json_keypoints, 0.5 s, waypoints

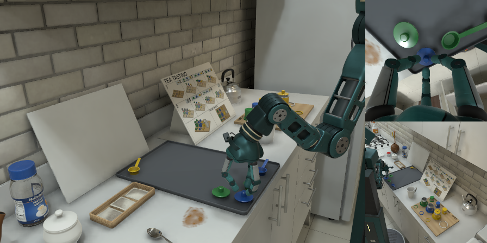R 511 29 47, 0 0 -100, -92 38 0, 27, tips 0 -22 153, 19 11 152, -19 11 153. Base. Camera 899 746 539, -27 -90 -34, -95 30 -5
{"arm": {"points": [511.3, 28.7, 166.6, 533.3, 19.7, 46.6, 489.5, 37.7, 46.5], "thumb": [0.0, -22.3, 152.5], "index": [18.8, 10.9, 152.3], "middle": [-19.1, 11.0, 152.7]}, "base": [0.0, 0.0, 0.000]}

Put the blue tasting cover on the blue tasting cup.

{"arm": {"points": [511.1, 28.6, 152.3, 533.2, 19.5, 32.3, 489.4, 37.6, 32.2], "index": [18.8, 11.0, 152.2], "middle": [-18.9, 11.5, 152.7]}, "base": [-0.2, 0.0, 0.000]}
